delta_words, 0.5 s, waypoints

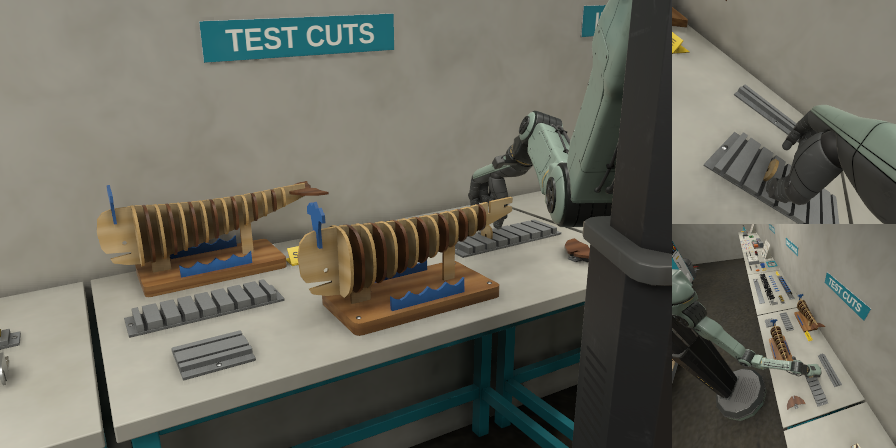R 342 434 1336, -3 100 6, -42 -7 90, 35, tips 19 19 148, 20 93 150, 8 53 90, -14 49 79. Base. Camera 1307, -2 31 95, 100 5 0

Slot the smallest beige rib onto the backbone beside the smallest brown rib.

R down 17 tipaway 0 close 8t500507500i500493500m499500500r500500499 B500500500
